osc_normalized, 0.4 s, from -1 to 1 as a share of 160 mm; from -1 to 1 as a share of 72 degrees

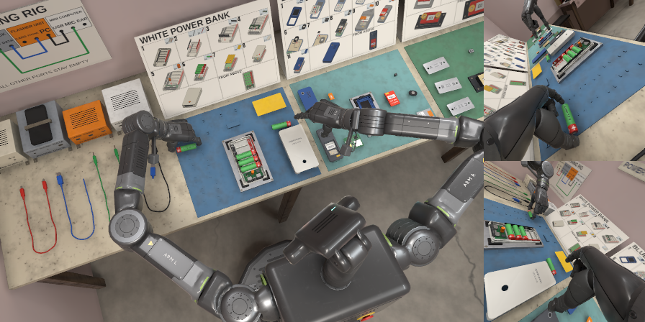R 485 -160 101, 20 17 -97, 74 62 26, 60, tips 15 -4 125, 15 98 126, 6 44 74, -10 40 66, -21 39 60. L 585 225 22, 0 0 -100, 10 100 0, 50, tips 15 -2 125, 15 -90 126, 6 -43 74, -10 -40 66, -21 -39 59. Base. Camera 55 209 1279, 32 -10 -94, -34 -94 -1

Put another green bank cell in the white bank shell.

[0.000, 0.000, 0.000, 0.000, 0.000, 0.000, -0.26, 0.000, 0.000, 0.000, 0.000, 0.000, 0.000, 0.000, 0.000, 0.000, 0.000, 0.000, 0.000, 0.000, 0.000, 0.000, 0.000, 0.002, -0.002, 0.000, 0.000, 0.000, 0.06, 0.006, -0.030, 0.000, 0.000, 0.028, 0.000, 0.000, 0.000, 0.000, 0.000, 0.000, 0.000, 0.000, 0.000, 0.000, 0.000, 0.000, 0.000]
